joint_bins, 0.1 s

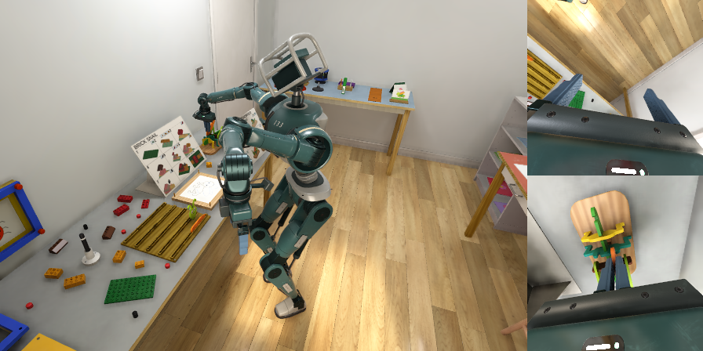R joints 83 87 -97 69 -91 78 -69, 337 -671 118, -7 -8 -99, 78 -63 0, 5. L joints 112 1 85 79 69 98 97, 390 546 363, 0 0 -100, 0 100 0, 110. Torso joints 395. Base. Camera 501 1121 932, -24 -80 -55, -96 27 3

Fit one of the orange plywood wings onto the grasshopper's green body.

127 128 128 127 128 127 128 0 128 128 128 128 128 128 128 255 128 128 128 128
